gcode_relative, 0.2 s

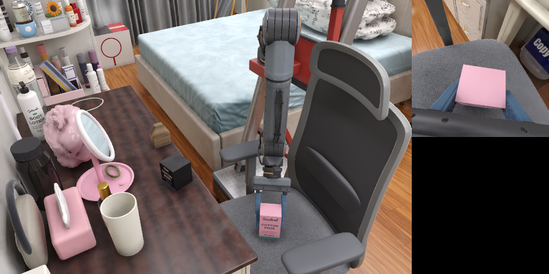R 406 469 545, 35 49 -80, 81 -58 0, 73. Camera 921 1119 1502, -33 -75 -57, -89 44 -6

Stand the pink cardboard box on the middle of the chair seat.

G91 G1 X0.1 Y0.2 Z-1.7 A0.0 B0.0 C0.0 S67.6
